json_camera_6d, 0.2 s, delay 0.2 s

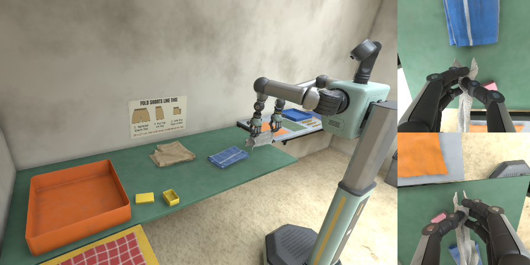R 619 -21 1768, -8 90 43, 52 40 -75, 4, tips 0 -7 143, 23 5 144, 0 15 146, -23 7 144. L 420 20 1650, -8 90 42, -51 -40 76, 2, tips 0 5 142, 23 1 142, 0 -14 147, -23 -6 145. Base. Camera 830, 7 -91 -42
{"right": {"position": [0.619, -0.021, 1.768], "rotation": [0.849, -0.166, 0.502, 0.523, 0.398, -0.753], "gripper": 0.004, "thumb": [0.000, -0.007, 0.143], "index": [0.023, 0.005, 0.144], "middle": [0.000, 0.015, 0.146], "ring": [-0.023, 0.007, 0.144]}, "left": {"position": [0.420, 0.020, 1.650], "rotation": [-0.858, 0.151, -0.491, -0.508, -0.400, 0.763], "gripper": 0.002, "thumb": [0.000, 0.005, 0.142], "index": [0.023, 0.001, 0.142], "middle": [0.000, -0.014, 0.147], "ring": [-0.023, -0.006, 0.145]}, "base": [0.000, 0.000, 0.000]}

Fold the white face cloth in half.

{"right": {"position": [0.627, 0.002, 1.764], "rotation": [0.848, -0.166, 0.503, 0.521, 0.437, -0.733], "gripper": 0.000, "thumb": [0.000, 0.011, 0.133], "index": [0.023, 0.000, 0.142], "middle": [0.000, 0.000, 0.141], "ring": [-0.023, 0.001, 0.142]}, "left": {"position": [0.427, 0.043, 1.645], "rotation": [-0.858, 0.154, -0.491, -0.505, -0.434, 0.746], "gripper": 0.000, "thumb": [0.000, -0.011, 0.133], "index": [0.023, 0.001, 0.142], "middle": [0.000, 0.004, 0.140], "ring": [-0.023, 0.002, 0.141]}, "base": [0.000, 0.000, 0.000]}
